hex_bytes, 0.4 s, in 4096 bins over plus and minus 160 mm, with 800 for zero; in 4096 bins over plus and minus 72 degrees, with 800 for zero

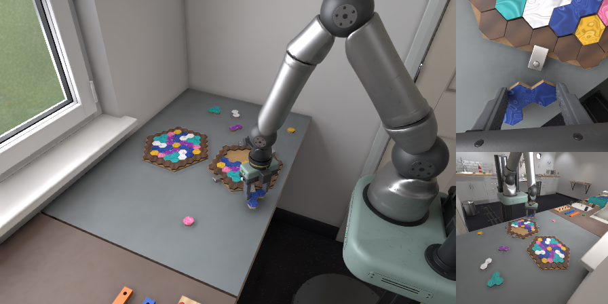R 109 710 700, 0 100 0, 88 0 48, 59. Base. Camera 748, 2 62 79, 100 -3 0

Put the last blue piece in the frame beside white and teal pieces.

B049D774C7FE7F88CA8C3800800800
